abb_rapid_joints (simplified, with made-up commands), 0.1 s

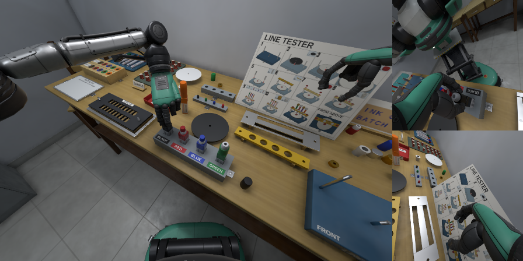R joints 96 93 -70 108 93 -68 4, 491 -423 200, 0 0 -100, 98 20 0, 47, tips 15 16 125, 24 77 125, 6 78 125, -9 41 66, -21 39 60. L joints 107 26 -97 76 129 -105 -115, 470 88 117, -1 0 -100, 98 21 -1, 21, tips 15 -28 125, 24 -64 126, 6 -65 125, -10 -43 56, -22 -42 51. Torso joints 188. Base. Camera 167 -3 427, 63 -2 -78, -3 -100 1
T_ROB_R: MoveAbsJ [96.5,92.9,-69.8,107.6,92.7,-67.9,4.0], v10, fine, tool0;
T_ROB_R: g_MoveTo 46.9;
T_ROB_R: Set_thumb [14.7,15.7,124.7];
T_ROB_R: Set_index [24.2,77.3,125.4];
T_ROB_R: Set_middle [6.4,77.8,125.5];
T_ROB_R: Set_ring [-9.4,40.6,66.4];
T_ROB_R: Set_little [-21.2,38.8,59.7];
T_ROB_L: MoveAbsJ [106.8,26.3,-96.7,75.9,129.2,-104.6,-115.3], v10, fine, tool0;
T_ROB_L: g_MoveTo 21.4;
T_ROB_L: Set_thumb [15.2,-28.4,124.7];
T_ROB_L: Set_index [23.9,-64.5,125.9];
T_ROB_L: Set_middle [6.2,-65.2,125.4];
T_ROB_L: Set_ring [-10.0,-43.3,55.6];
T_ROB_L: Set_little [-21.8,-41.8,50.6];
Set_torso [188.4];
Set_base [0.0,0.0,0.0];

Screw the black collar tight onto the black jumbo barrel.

T_ROB_R: MoveAbsJ [96.5,92.9,-69.8,107.7,92.6,-67.9,4.1], v10, fine, tool0;
T_ROB_R: g_MoveTo 46.7;
T_ROB_R: Set_thumb [14.8,15.3,124.8];
T_ROB_R: Set_index [24.3,77.3,125.4];
T_ROB_R: Set_middle [6.4,77.2,125.4];
T_ROB_R: Set_ring [-9.5,40.6,66.5];
T_ROB_R: Set_little [-21.0,38.8,59.8];
T_ROB_L: MoveAbsJ [107.2,33.5,-96.9,82.2,131.8,-93.2,-99.4], v300, fine, tool0;
T_ROB_L: g_MoveTo 23.9;
T_ROB_L: Set_thumb [15.1,-27.0,124.6];
T_ROB_L: Set_index [23.9,-67.0,125.9];
T_ROB_L: Set_middle [6.2,-66.4,125.1];
T_ROB_L: Set_ring [-10.2,-43.6,55.5];
T_ROB_L: Set_little [-21.4,-41.8,50.6];
